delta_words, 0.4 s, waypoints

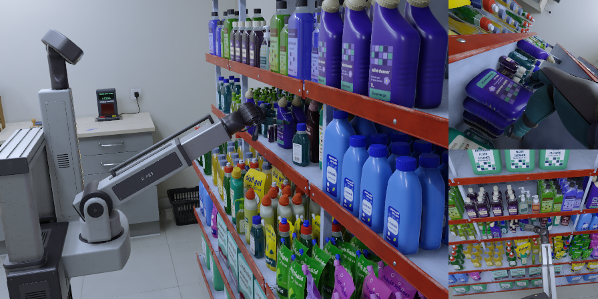R 207 387 1778, 89 24 39, -41 2 91, 93, tips 15 -12 121, 22 105 118, 4 107 122, -13 107 118, -29 104 97. Base. Camera 832, -1 27 96, 100 4 0

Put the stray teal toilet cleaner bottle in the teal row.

R right 8 up 32 near 118 tipaway 0 close 1t500500500i500500500m500500500r500500500l500501500 B500500500
